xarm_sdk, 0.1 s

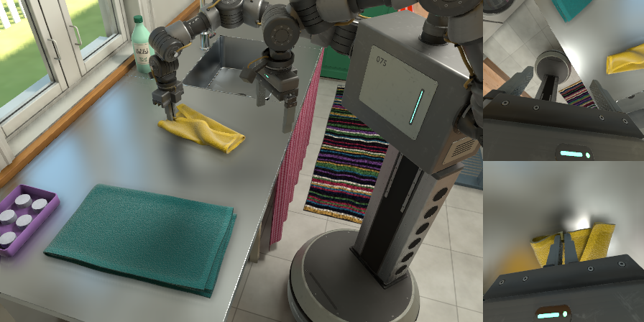R 568 -546 19, 0 0 -100, -86 -52 0, 6. L 453 -59 299, 0 0 -100, 0 -100 0, 110. Camera 862 563 821, -34 -66 -67, -89 46 1
right.set_servo_cartesian([567.9, -545.9, 18.9, 180.0, -0.3, -59.0])
right.set_gripper_position(49)
left.set_servo_cartesian([453.1, -58.9, 299.0, -180.0, 0.0, 0.0])
left.set_gripper_position(850)

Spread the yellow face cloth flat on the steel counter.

right.set_servo_cartesian([570.6, -543.4, 28.1, 179.9, -0.3, -59.0])
right.set_gripper_position(58)
left.set_servo_cartesian([453.5, -59.2, 298.9, -180.0, 0.0, 0.1])
